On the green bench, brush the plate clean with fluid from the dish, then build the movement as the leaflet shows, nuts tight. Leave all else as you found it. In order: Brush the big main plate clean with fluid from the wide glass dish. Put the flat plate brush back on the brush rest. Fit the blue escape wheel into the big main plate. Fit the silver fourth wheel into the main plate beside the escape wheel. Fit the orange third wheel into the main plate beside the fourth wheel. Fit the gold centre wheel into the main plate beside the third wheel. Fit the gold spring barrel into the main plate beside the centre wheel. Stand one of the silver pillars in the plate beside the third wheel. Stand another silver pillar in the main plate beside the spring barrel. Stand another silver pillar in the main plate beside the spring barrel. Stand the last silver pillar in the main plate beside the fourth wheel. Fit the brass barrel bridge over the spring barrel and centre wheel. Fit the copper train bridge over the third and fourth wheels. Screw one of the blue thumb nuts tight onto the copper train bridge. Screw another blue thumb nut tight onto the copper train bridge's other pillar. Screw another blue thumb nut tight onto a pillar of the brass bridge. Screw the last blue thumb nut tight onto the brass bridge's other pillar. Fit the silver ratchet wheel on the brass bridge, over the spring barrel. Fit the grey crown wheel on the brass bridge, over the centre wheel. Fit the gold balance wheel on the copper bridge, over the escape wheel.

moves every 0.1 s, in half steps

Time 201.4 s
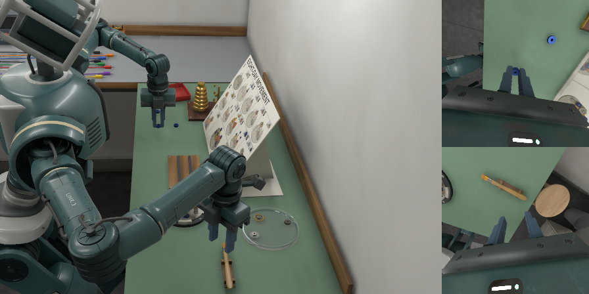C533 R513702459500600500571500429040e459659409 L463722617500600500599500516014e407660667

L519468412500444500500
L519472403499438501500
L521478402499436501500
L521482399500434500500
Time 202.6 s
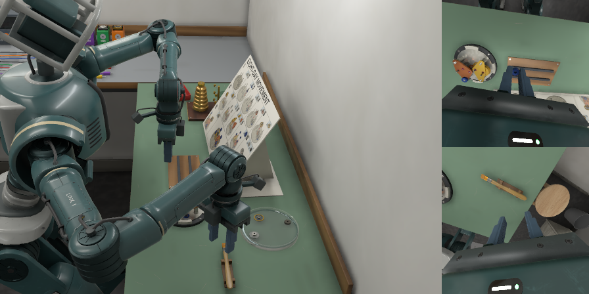C533 R513702459500600500571500429040e459659409 L477710551500600501495499600014e467646625

L522500398499432499500e539490401
L524504399500434500500e532496399
L522508400500436500500e524498402
L521514402499438499500
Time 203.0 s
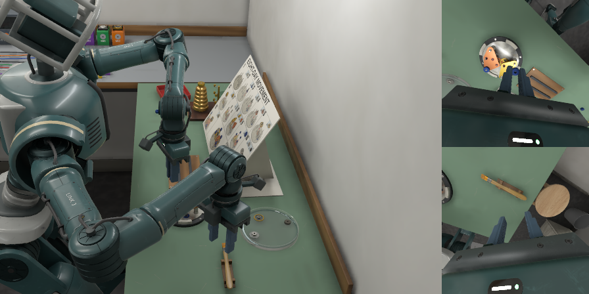C533 R513702459500600500571500429040e459659409 L482711528500600501447499585014e474645602

L519524417499446499500
L515532440499458499500
L510532466499476499500
L503526489
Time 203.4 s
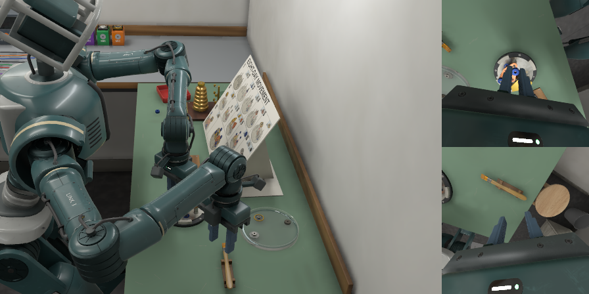C533 R513702459500600500571500429040e459659409 L485717514501600501423500564014e476648587

L501518499500498500500
hold
hold
hold
